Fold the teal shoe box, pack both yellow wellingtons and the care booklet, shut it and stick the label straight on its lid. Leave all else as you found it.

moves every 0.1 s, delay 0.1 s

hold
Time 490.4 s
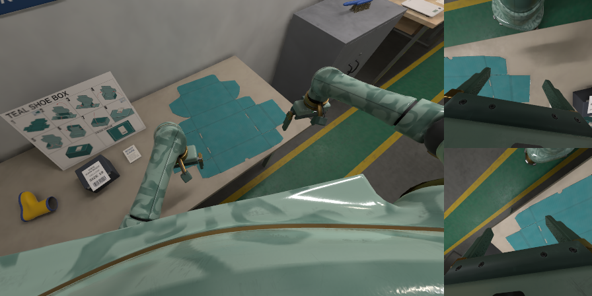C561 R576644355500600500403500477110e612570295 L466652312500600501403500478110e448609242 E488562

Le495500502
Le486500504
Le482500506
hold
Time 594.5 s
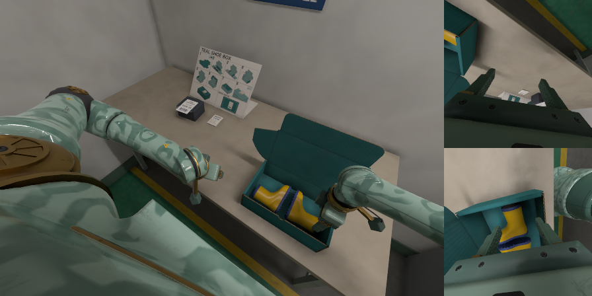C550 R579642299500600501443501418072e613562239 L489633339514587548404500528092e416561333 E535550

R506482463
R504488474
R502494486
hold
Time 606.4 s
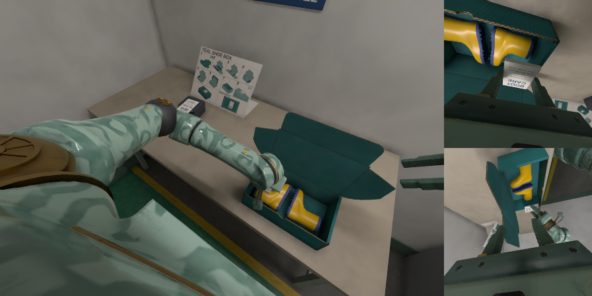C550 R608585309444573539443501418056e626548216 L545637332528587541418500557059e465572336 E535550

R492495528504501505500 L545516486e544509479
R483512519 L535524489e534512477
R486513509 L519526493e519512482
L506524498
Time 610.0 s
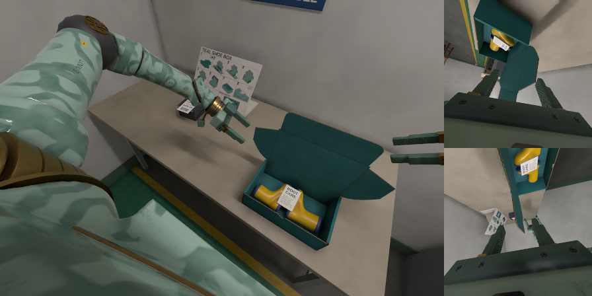C550 R605583322438564545442501418056e623550226 L523610367576560473533501594078e437533344 E535550

L519511503e514523502
L518513493e509517501
hold
hold
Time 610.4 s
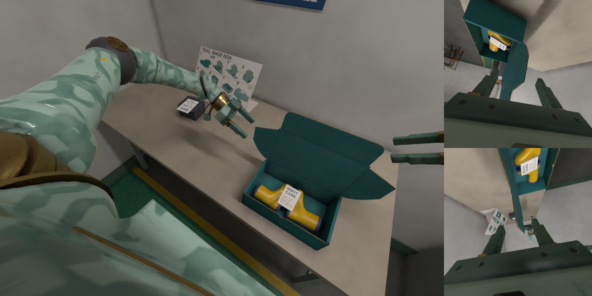C550 R605583322438564545442501418056e623550226 L528612371575559469539500592078e443541345 E535550

L499500499
L500500499
R496504503 L505504497
R490510507 L512509495
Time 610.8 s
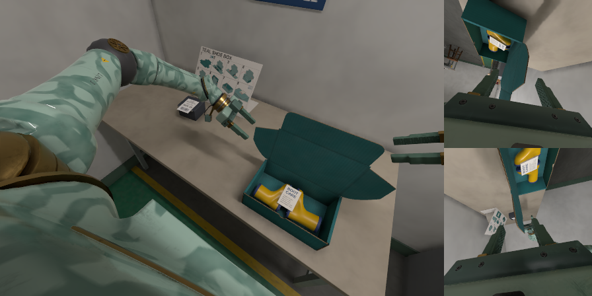C550 R605583322438564545442501418056e623550226 L528613371575559469539499592078e443542345 E535550

R485515510 L517513493
R484515511 L518514492
R486513509 L515512492
R489509507 L511508495
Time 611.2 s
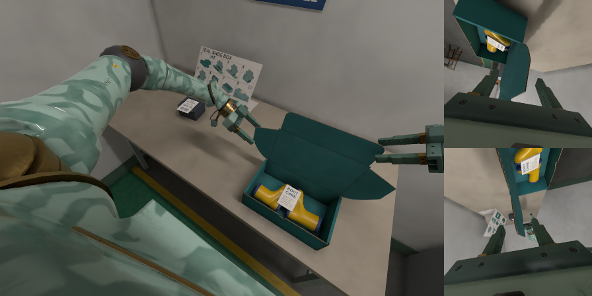C550 R600588325438564544443501418056e621553229 L535618368575559469539499592078e448545345 E535550

R494505504 L506505497
hold
hold
R499500499500499500460 L500499499500500500460
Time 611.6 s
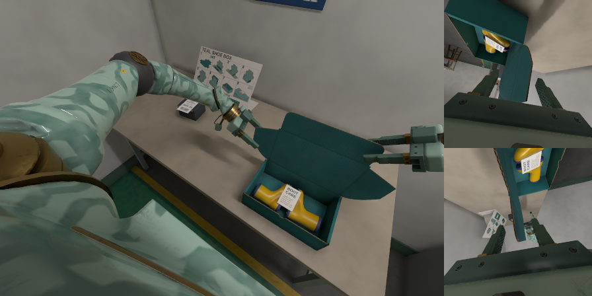C550 R597591328438564545443501418056e620555231 L538620367575559469539499592078e451547345 E535550

R499500499500499500460 L500499499500500500460
R500499499500500500461 L500499500500500500460
L500499500500500500460
L500499499500500500464
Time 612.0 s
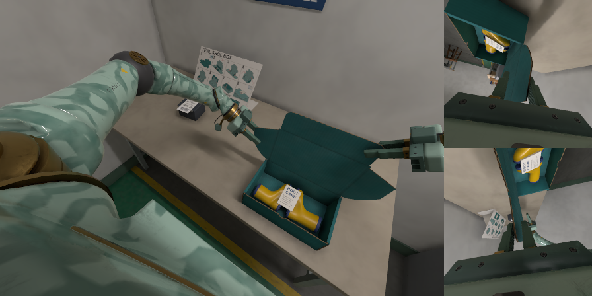C550 R597591328437564544443501418014e620555231 L538620367575559469539499592036e451547345 E535550

hold
hold
hold
R497500497508500494504
R495501494517500488500
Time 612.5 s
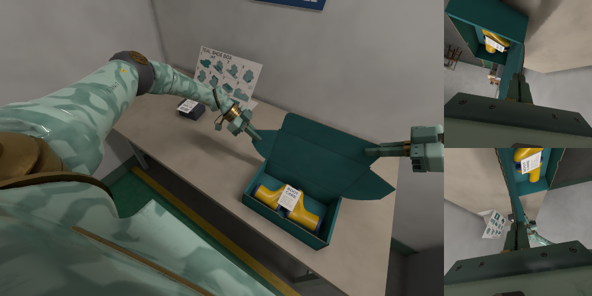C550 R597591327437564544443501418002e620555231 L538620367575559469539499592002e451547345 E535550

R493504489524500483500e512511458
R492506488530500478500e509515452
R492509488534500476500e504520452
R492511489535500476500
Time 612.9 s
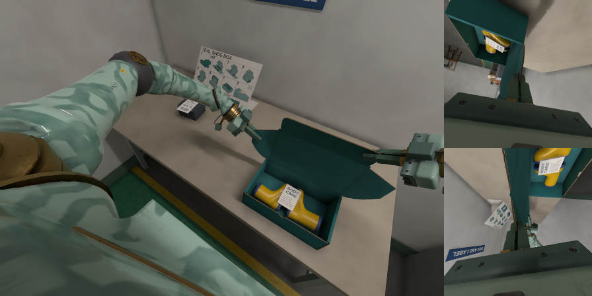C550 R595592324452559565448541425002e624559215 L538620367575558469539498592002e451547345 E535550

R493513490534500476500
R493514491534500476500
R494515493534500476500
R496516496534500476500e491517493
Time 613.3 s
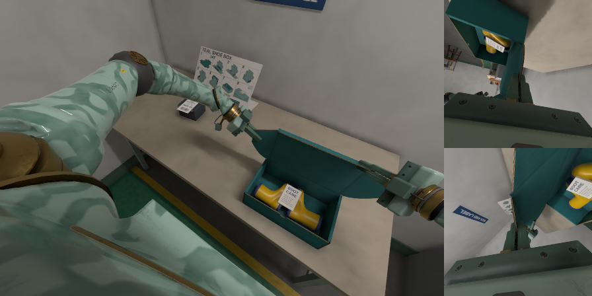C550 R592597320469532590472587459002e622571199 L538620367575559469539498592002e451547345 E535550

R498517499534500476500e493512506
R500517501534500476500
R501516503534500475500 L500500499
R501515503533501475500
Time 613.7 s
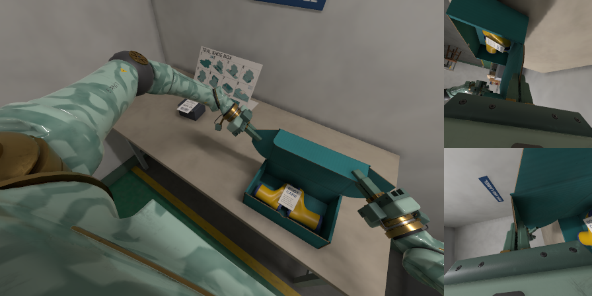C550 R591604318473494596504600507003e618578200 L538620367575559470538499592002e451547345 E535550

R501512504527501480500
R500507504517501488500
R499496501494501504500
R498486498474502518537e522477472 L500499499500500500500
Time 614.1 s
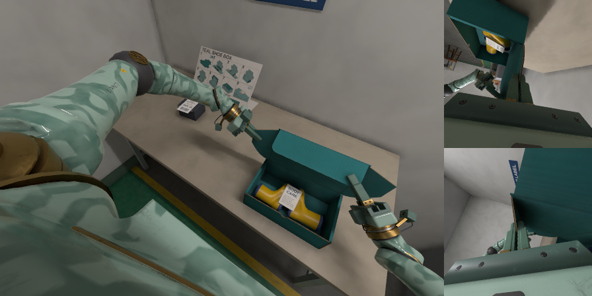C550 R592609319468467589529586543002e609588209 L538620367575559469539499592002e451547345 E535550

R499481496465501525500
R499482495462500527500
R503480490461500527500
R507477479463499526500
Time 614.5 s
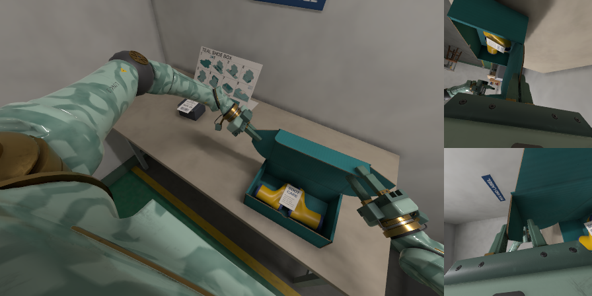C550 R592602319475501597498600498040e618577198 L538620367575559469539499592002e451547345 E535550

R511482464469499521500e517457474
R517489455475500517500
R526504460476500516500
R535516471474499518536
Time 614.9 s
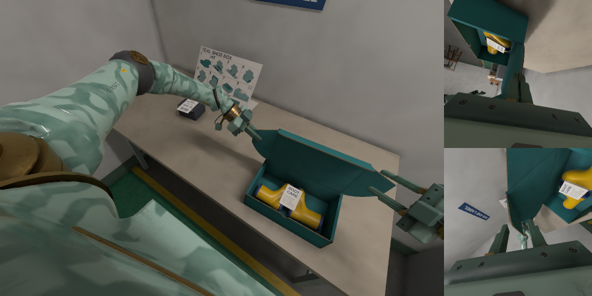C550 R597595305468536587467582454039e625561186 L538620367575559469539499592002e451547345 E535550

R542524481472499520500
R545528487471500521500
R541527499473505524500
R535524511474511526500
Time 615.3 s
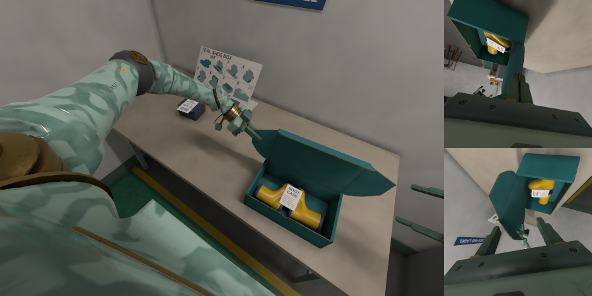C550 R613603295454557568449545427075e626558188 L538620367575559469539499592002e451547345 E535550

R523517518480513522500
R512509519487512515500
R505505512493508507500
R502501504498503502500
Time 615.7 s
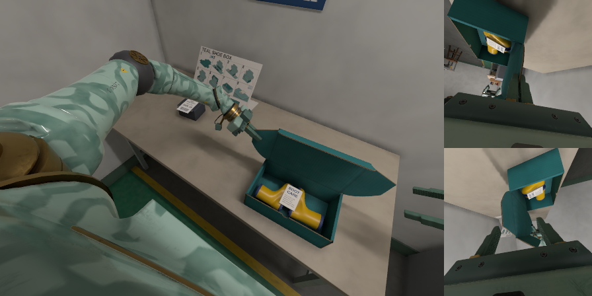C550 R623610301444558559429503430075e625561204 L538620367575559469539499592002e451547345 E535550

hold
hold
hold
hold
R498507513500498499500e493512517
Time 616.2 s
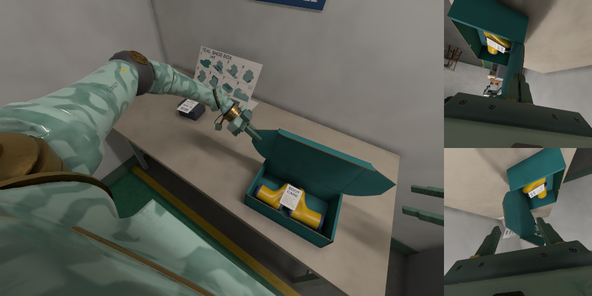C550 R624611303445558559427501431075e625562205 L538620367575559469539499592002e451547345 E535550

R495514525501496499500
R488520529
R484520524500498500500
R484516517
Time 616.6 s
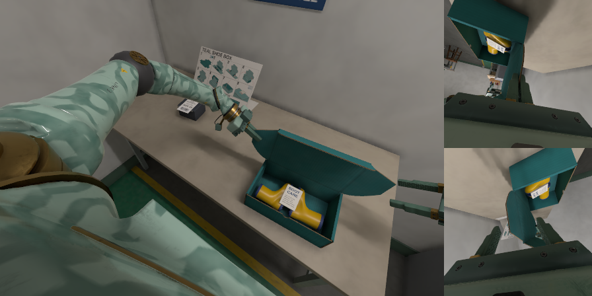C550 R622616311443558558430502429075e621567216 L538620367575559469539499592002e451547345 E535550

R488511511
R494506505
hold
hold
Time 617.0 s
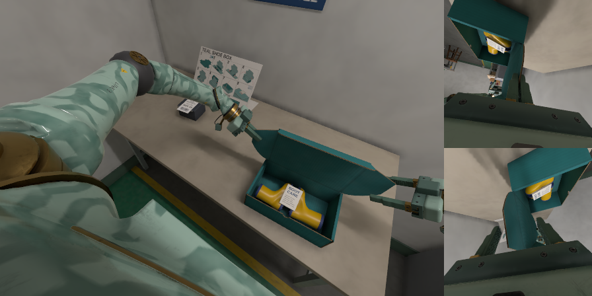C550 R616621316442558557431501428075e618570222 L538620367575559469539499592002e451547345 E535550

hold
R500499500500500500460
R500499500500500500460
R500499500500500500460
R500499500500500499463
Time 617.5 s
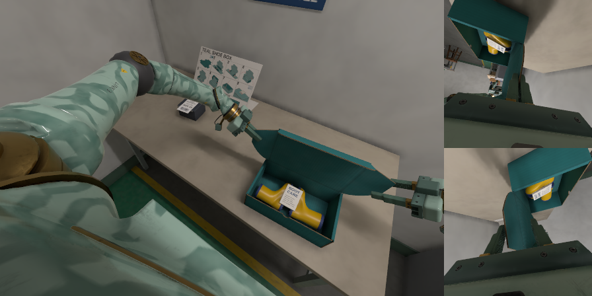C550 R617621316442558557431502428037e618570222 L538620367575559469539499592002e451547345 E535550

hold
hold
hold
hold
R498500498501507500504 L498500496500491500504
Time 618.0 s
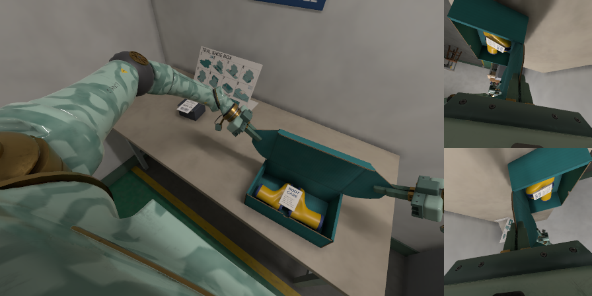C550 R617621316442559557431501428002e618570222 L538620367575559469539498592002e451547345 E535550

R496500496501514500500 L498500492500482499500
R492500493501521499500 L497501488500476499500
R491501493501525500500 L498501487500474499500
R491501494500524500500 L499501488499475500500
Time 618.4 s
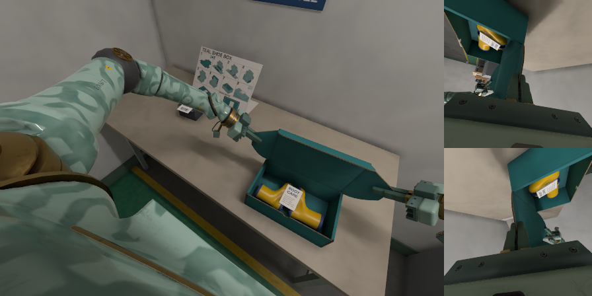C550 R615621315454558567419502442002e621570211 L538620364580558487518497598003e441546345 E535550

R492501496500522499500e511478484 L500501489499478500500
R493502496500520500500 L500501491499481500500
R493501497501515500500 L500501492500485500500
R492501498500510500500 L501501494500489500500
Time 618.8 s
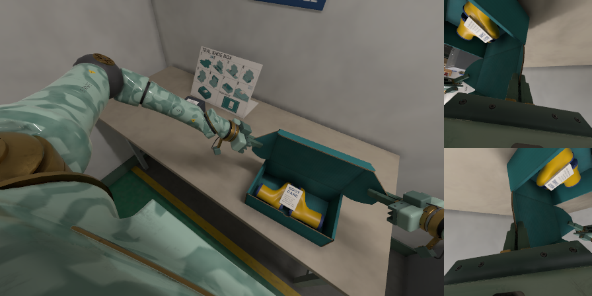C550 R611621313479557579404503473002e625563202 L537620360581557515483497599003e433549343 E535550

R494501498500510500500 L501501495499489500500
R494501499500511500500 L501501495499489500500
R492501500501513500500 L502501494500486500500
R490502500501520500500 L503502491500480499500
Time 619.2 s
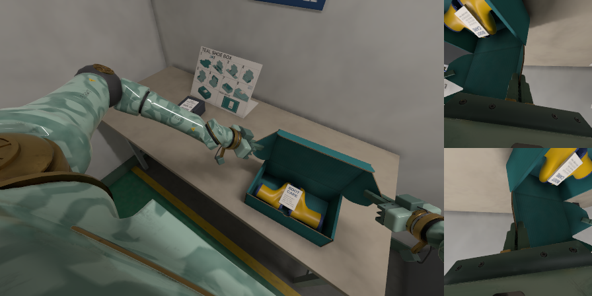C550 R608621312492556582401502489002e622569198 L538620357577556529466497594003e432553342 E535550

R489502500502525500500 L505502488501476498500
R489502500503527500500 L506502488501474498500
R490503502504528500500 L507502489501474497500e532533492
R490503502505527499500 L508503489502474496500e535535488
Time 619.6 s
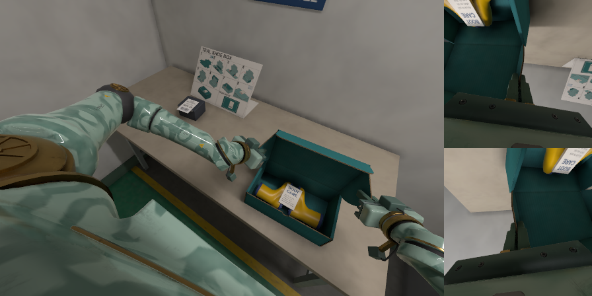C550 R603621312520554582403502523003e610588196 L539621353564554555436498577003e438565339 E535550

R489505499507526498500 L506504488505475494500
R489508496511523497500 L503507487508479492500
R490511491515518494500 L499510486513484489500
R491516486519509489500 L493515485518492487500e508531474
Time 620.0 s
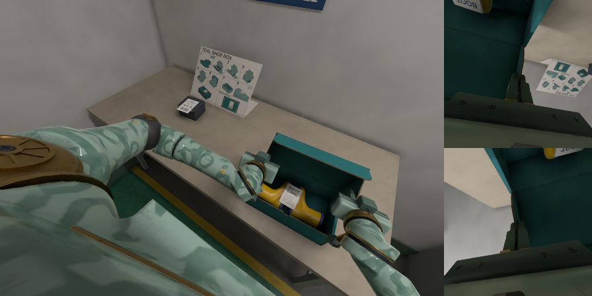C550 R598623312550543575418498557003e589605200 L542623348544544578413501549003e451582331 E535550

R492520483521503486500e483507480 L489518485522498486500e503525476
R494522482521499484500e489504486 L488521487524501487500e502524476
R495522485518498485500 L489520489522502489500e504521477
R497518489512498488500 L491516492517503492500e503516481
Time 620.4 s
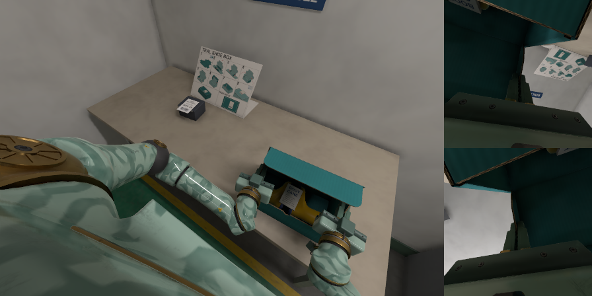C550 R594631306559508580420494560003e580609194 L539630342546510588411505546003e454594321 E535550

R499512493507499493500 L494509496511502495500e500512486
R501506497502500497500 L497504498
hold
R502501499
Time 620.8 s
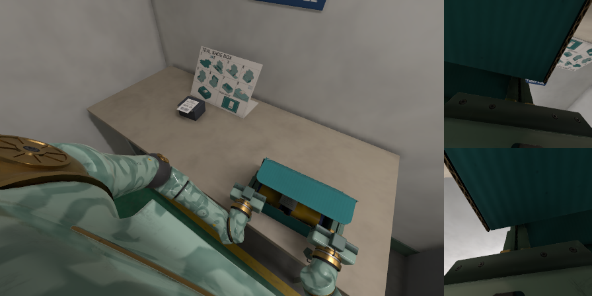C550 R593635303555490583417496555002e579610194 L536635339550491586414503550003e454598316 E535550

hold
R502501499499501500523
hold
hold
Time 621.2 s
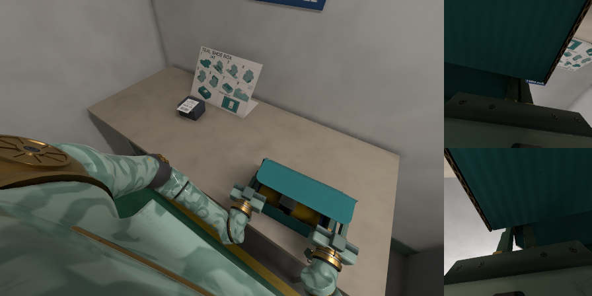C550 R593636303555490583417497555025e579610194 L536635339549492587413503550003e454599316 E535550

hold
R497501494
R490502483
R490500471495500501500
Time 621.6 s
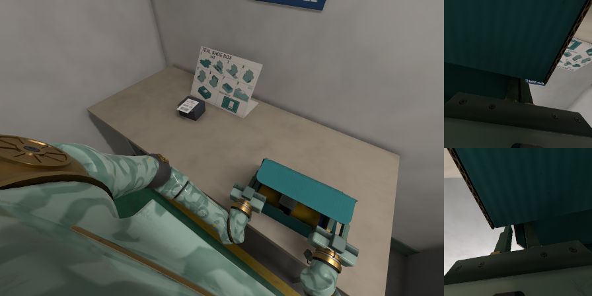C550 R592636301556491582417497556025e579610193 L536635339549492587413503550003e454598315 E535550

R499494462485498501500
R510488463476496501500
R520483475470494500500
R528479486468493499507 L496499506501497499504
